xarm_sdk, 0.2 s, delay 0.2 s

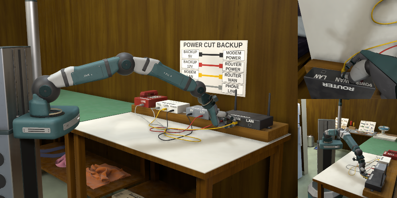R 852 263 70, 94 24 -24, -26 4 -97, 0, tips 17 39 124, 19 59 126, 7 45 63. Base. Camera 628 -1315 453, -11 98 -17, 99 11 -1
arm.set_servo_cartesian([852.3, 262.6, 70.2, -104.0, 5.5, -77.1])
arm.set_gripper_position(0)
arm.move_thumb(16.6, 39.2, 123.7)
arm.move_index(18.6, 58.6, 126.0)
arm.move_middle(6.9, 45.4, 63.2)
base.move(0.0, 0.0, 0.0)

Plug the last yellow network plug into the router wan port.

arm.set_servo_cartesian([852.7, 263.7, 70.0, -104.0, 5.5, -77.0])
arm.set_gripper_position(121)
arm.move_thumb(14.6, 25.7, 124.3)
arm.move_index(15.8, 66.9, 125.3)
arm.move_middle(6.7, 43.7, 74.1)
